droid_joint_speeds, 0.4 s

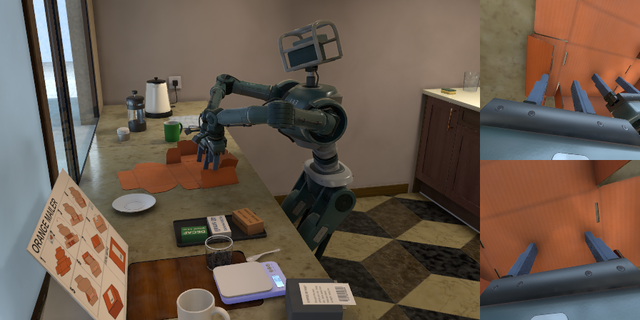R joints 103 22 -112 97 90 -68 65, 487 -58 16, 19 3 -98, 16 -99 0, 90. L joints 113 39 -114 102 -69 64 -115, 465 119 77, 5 -25 -97, 16 -95 25, 44. Torso joints 374. Base. Camera 703 1747 692, -20 -92 -34, -98 21 0

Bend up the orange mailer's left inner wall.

[0.00, 0.01, 0.00, 0.01, 0.00, 0.00, 0.00, 0.18, -0.21, -0.10, -0.01, -0.04, -0.13, -0.25, 0.05, 0.59, 0.001, 0.000, 0.000, 0.000]
